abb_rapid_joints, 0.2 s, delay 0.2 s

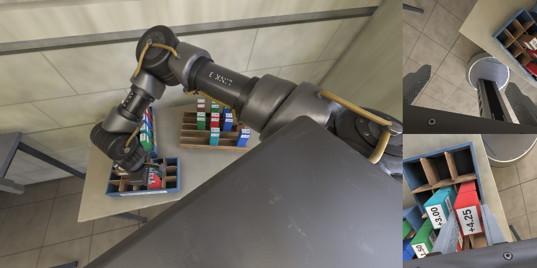R joints 90 -10 -122 100 -59 -5 -40, 385 25 1000, 0 0 -100, -86 51 0, 31. L joints 127 48 -122 126 -73 18 164, 431 330 1237, 0 0 -100, 0 -100 0, 110. Torso joints 937. Base. Head -35 57. Camera 108 -39 1619, 44 -31 -84, -57 -82 0
T_ROB_R: MoveAbsJ [90.5,-10.3,-121.6,100.4,-58.7,-4.8,-40.2], vmax, fine, tool0;
T_ROB_R: g_MoveTo 31.4;
T_ROB_L: MoveAbsJ [127.0,47.9,-122.0,126.0,-73.3,17.5,163.8], vmax, fine, tool0;
T_ROB_L: g_MoveTo 110.0;
Set_torso [936.9];
Set_base [0.0,0.0,0.0];
Set_head [-34.7,57.3];

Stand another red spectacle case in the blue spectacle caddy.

T_ROB_R: MoveAbsJ [86.1,-10.1,-122.2,97.2,-59.1,-7.6,-43.0], vmax, fine, tool0;
T_ROB_R: g_MoveTo 24.8;
T_ROB_L: MoveAbsJ [127.1,48.0,-122.0,126.0,-73.4,17.6,163.7], vmax, fine, tool0;
Set_base [-0.1,0.0,0.0];
